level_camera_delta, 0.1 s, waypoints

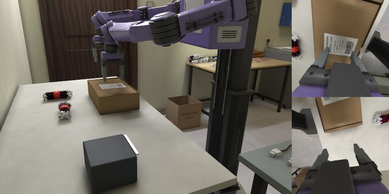R -226 207 1218, 9 97 -23, -93 1 -36, 84. L -151 261 1004, 0 100 0, 92 0 40, 70. Base. Camera 379, 0 33 94, 100 0 0

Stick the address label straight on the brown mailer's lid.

R501500500500500500500 L575451417499500501510 B500500500
